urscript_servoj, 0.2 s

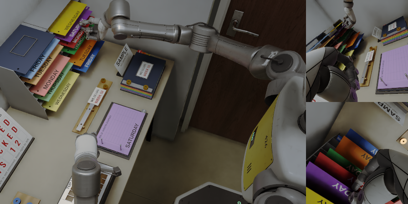R joints 50 44 -32 77 40 -67 -150, 877 -395 226, 98 -1 -21, -21 0 -98, 0, tips 17 39 134, 18 62 136, 6 47 80, -11 44 71. L joints 82 62 -109 106 -12 -1 98, 618 89 161, 13 -23 -96, -49 83 -27, 0, tips 25 -66 94, 24 -59 109, 6 -43 69, -11 -41 63. Torso joints 777. Base. Camera 346 483 1128, 12 -56 -82, -95 -31 8
servoj([0.8652, 0.7671, -0.5658, 1.3518, 0.7027, -1.1629, -2.6157]) # right
rq_move(255) # right
set_thumb([0.017, 0.039, 0.134]) # right
set_index([0.018, 0.062, 0.136]) # right
set_middle([0.006, 0.047, 0.080]) # right
set_ring([-0.011, 0.044, 0.071]) # right
servoj([1.4329, 1.0788, -1.9106, 1.8557, -0.2114, -0.0156, 1.7174]) # left
rq_move(255) # left
set_thumb([0.025, -0.066, 0.094]) # left
set_index([0.024, -0.059, 0.109]) # left
set_middle([0.006, -0.043, 0.069]) # left
set_ring([-0.011, -0.041, 0.063]) # left
set_torso([0.777])
set_base([0.000, 0.000, 0.0000])

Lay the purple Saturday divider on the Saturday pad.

servoj([0.8890, 0.7544, -0.5752, 1.3072, 0.7080, -1.1481, -2.6299]) # right
set_index([0.018, 0.061, 0.136]) # right
servoj([1.4321, 1.0790, -1.9097, 1.8553, -0.2112, -0.0147, 1.7174]) # left
set_thumb([0.024, -0.065, 0.104]) # left
set_index([0.023, -0.051, 0.075]) # left
set_base([0.000, 0.000, 0.0001])
